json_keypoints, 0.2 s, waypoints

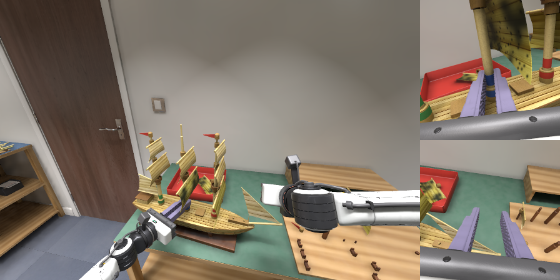R 543 -288 259, 79 -25 -56, -32 -95 -2, 39. L 663 10 132, 74 -67 -9, -67 -74 0, 15. Base. Camera 161 -14 623, 91 -14 -40, -15 -99 0
{"right": {"points": [448.4, -257.3, 325.7, 552.6, -259.7, 259.3, 534.0, -315.5, 258.2]}, "left": {"points": [574.3, 90.3, 142.2, 650.9, -3.0, 131.8, 674.2, 22.5, 131.8]}, "base": [0.0, 0.0, 0.000]}

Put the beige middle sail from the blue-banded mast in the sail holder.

{"right": {"points": [432.6, -217.3, 355.9, 535.1, -215.7, 286.9, 517.4, -271.8, 284.6]}, "left": {"points": [574.2, 90.5, 142.2, 655.7, 2.5, 131.8, 669.2, 17.3, 131.8]}, "base": [0.1, 0.0, 0.000]}
